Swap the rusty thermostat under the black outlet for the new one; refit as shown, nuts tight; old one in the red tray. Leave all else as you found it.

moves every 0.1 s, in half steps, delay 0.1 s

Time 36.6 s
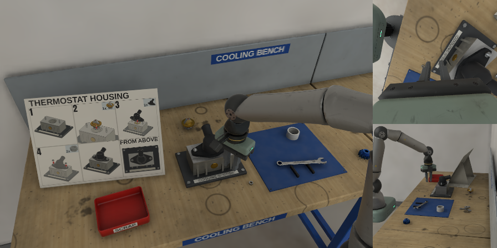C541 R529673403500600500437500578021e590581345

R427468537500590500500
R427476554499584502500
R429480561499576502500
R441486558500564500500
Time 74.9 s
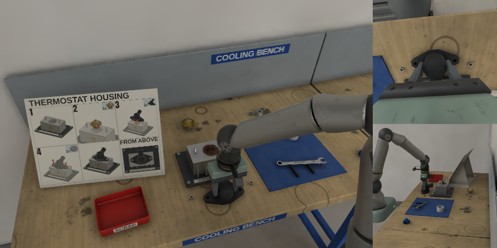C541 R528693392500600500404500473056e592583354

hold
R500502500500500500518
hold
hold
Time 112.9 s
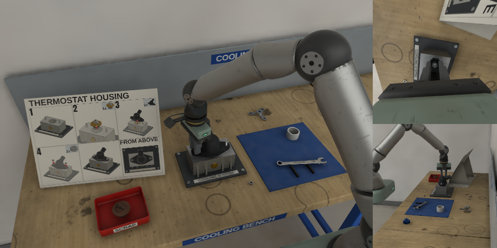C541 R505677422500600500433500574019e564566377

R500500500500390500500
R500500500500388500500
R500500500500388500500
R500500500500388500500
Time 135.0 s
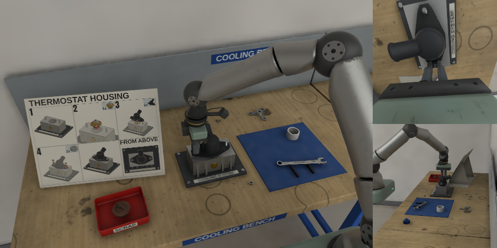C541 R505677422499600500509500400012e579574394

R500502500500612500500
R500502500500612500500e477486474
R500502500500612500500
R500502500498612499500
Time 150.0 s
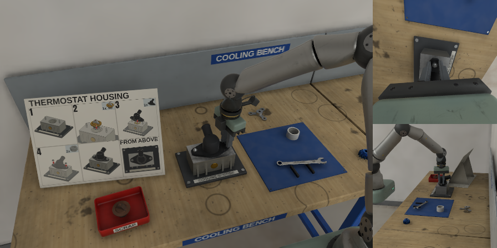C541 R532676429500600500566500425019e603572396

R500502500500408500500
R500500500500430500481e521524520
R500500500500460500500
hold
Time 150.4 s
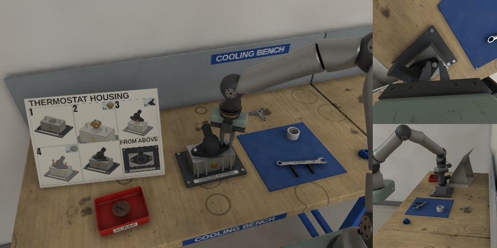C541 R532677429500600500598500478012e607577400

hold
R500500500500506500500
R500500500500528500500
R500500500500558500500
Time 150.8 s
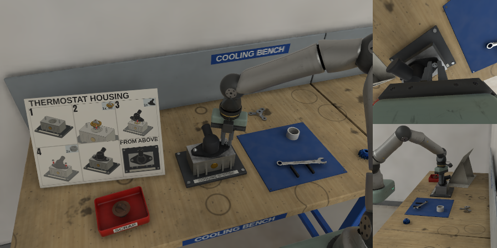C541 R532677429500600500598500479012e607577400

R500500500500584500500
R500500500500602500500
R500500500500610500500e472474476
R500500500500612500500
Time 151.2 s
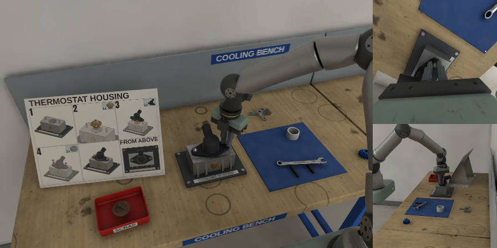C541 R532677429499600500561500421012e601570394

R500500500500612500500
R500500500500612500500
R500500500500612500500
R500500500500612500500
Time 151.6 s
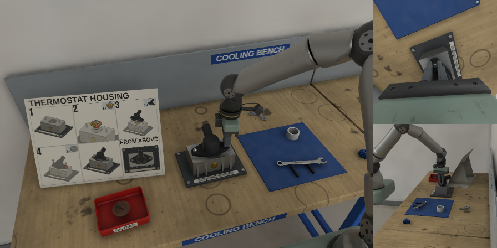C541 R532677429499600500480500402012e593565388

R500500500500612500500e473488480
R500500500500612500500
R500500500500612500500
R500500500500610500500
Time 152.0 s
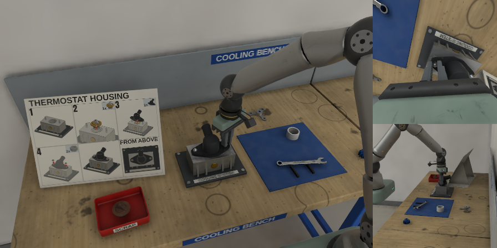C541 R532677429500600501418500443012e589563385

R500500500500610500500
R500500500500612500500
R500500500500612500500
R500500500500612500500
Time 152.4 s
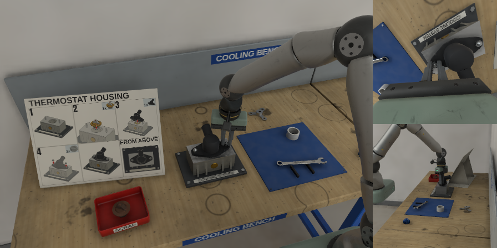C541 R532677429501600501403500524012e581560379

R500500500499612502500e480496485
R500500500500612500500
R500500500500610500500
R500500500500610500500
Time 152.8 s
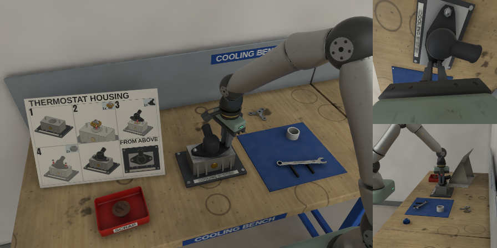C541 R532677429501600500465500594012e574559375

R500500500500612500500
R500500500500608500500
R500500500500592500500
R500500500500572500500e488500492
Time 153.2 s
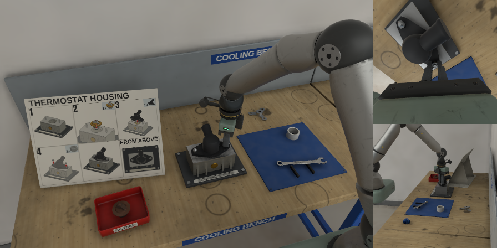C541 R532677429500600500545500589012e568559371

R500500500500540500500
hold
hold
R500500500500500500510
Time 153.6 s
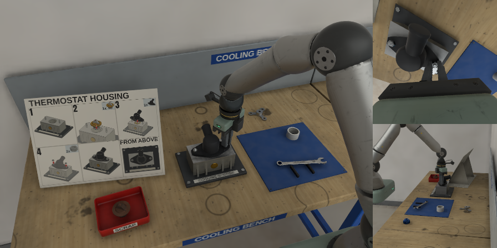C541 R532677429500600500566500575012e568559370

R500500500500500500507
hold
hold
R500500500500496500500
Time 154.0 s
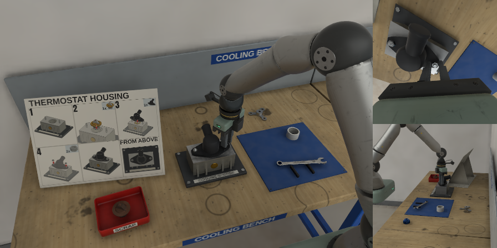C541 R532677429500600500566500575019e568559370

R500500500500472500500
R500500500500442500500
R500500500500416500500
R500500500500398500500
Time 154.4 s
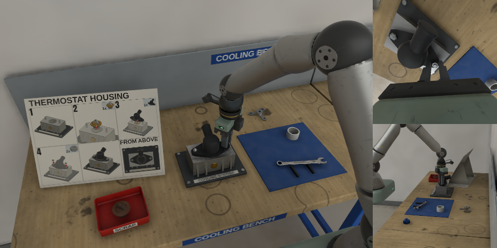C541 R532677429500600500540500592019e570559372

R500500500500390500500
R500500500500388500500
R500500500500388500500e531502521
R500500500500388500500
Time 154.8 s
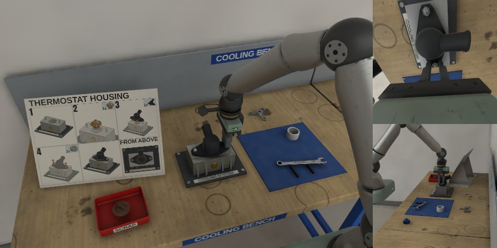C541 R532677429500600500468500595019e574559375

R502500501500388500500
R500502500500390500500
R500502500500390500500
R500500500500388500500e532508523
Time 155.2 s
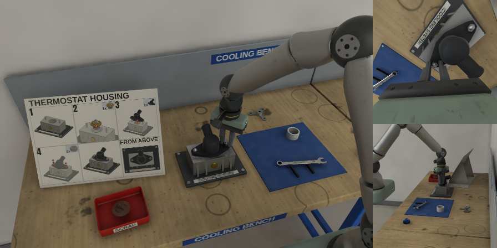C541 R532677429500600501407500538019e580560379

R500500500500388500500
R500500500500388500500
R500500500500388500500
R500500500500388500500e534516526
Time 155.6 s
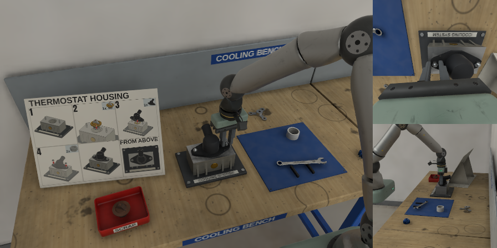C541 R532677429500600501416500445019e589563385

R500500500501390498500
R500500500500390500500
R501500498500388500500
R500502500500388500500e535524528
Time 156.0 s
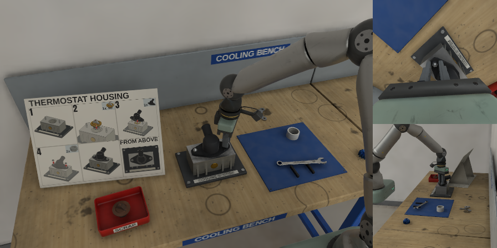C541 R532677429499600500486500401019e596566390

R498502499500388500500
R500500500500390500500
R500500500500390500500
R500500500500392500500e533532528
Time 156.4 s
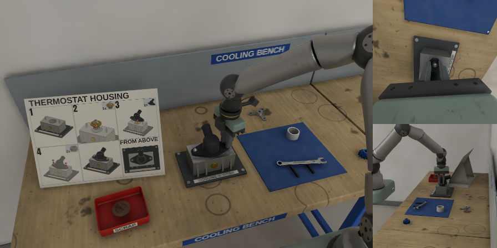C541 R532677429500600500566500425019e603572396

R500500500500408500500
R500500500500428500481
R500500500500460500500
R500500500500488500500
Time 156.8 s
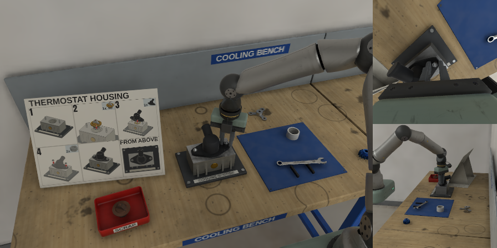C541 R532677429500600499597500475015e607577400

hold
R500500500500506500500
R500500500500528500500
R500502500500558500500
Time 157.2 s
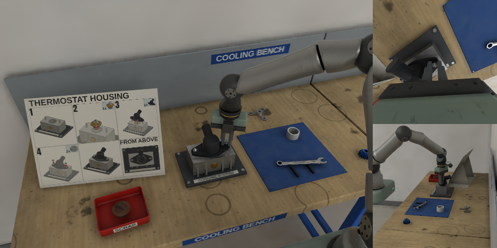C541 R532677429500600499598500479012e607577400

R500502500500584500500
R500502500500602500500e476474477
R500502500500610500500
R500502500500612500500
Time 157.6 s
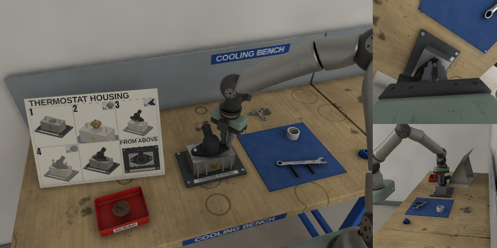C541 R532677429499600500561500421012e601570394

R500502500500612500500
R502502501500612500500e470478477
R502502501498612499500
R500502500498612499500
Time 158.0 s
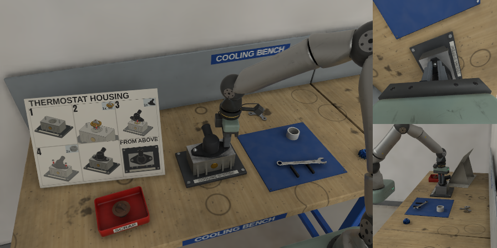C541 R532677429499600500480500402012e594565389

R500502500501612498500
R501502498500612500500
R501502498500612500500e473490479
R501500498498612499500
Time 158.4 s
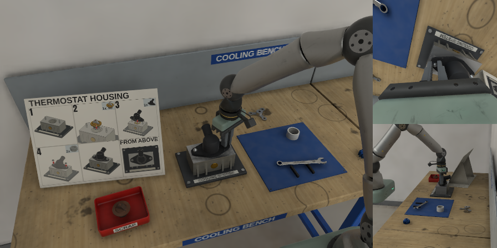C541 R532677429500600501412500452012e587562383

R501500498498612499500
R501500498500610500500
R501500498500610500500
R501500498500612500500
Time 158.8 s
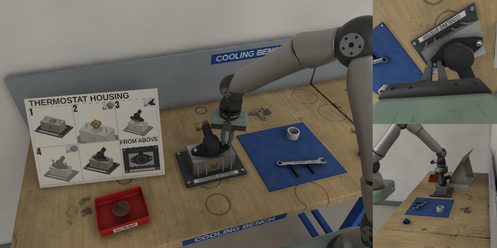C541 R532677429500600501406500534012e580560379

R501500498500612500500
R501500498500612500500e477498486
R500500500500610500500
R500500500500612500500
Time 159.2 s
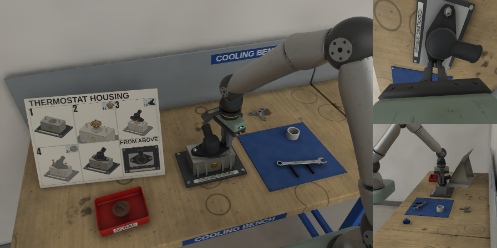C541 R532677429501600500465500594012e574559375

R498500499500612500500
R498500499500608500500
R500500500500592500500
R500500500500570500500
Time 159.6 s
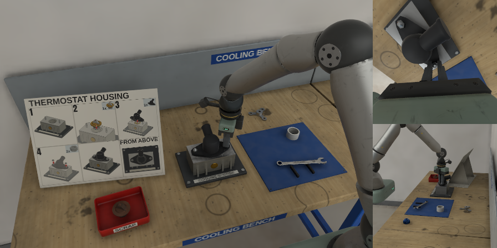C541 R532677429501600500538500593012e569559372

R500500500500538500500
R500500500500512500500
hold
hold
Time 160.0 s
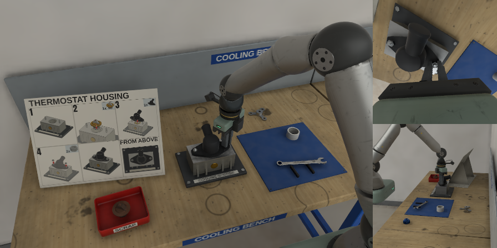C541 R532677429500600500566500575012e567559370

R500500500500500500510
R500500500500500500507
hold
hold
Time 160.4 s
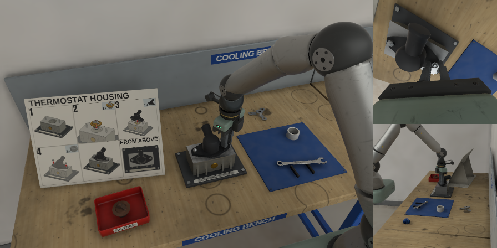C541 R532677429500600500566500575019e567559370

R500500500500484500500
R500500500500458500500
R500500500500428500500
R500500500500404500500e527500520
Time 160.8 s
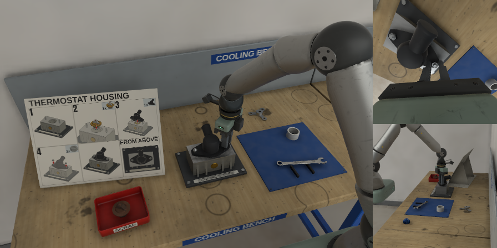C541 R532677429501600500540500592019e569559371

R500500500500394500500
R499500502500390500500
R500500500500388500500
R500500500500388500500
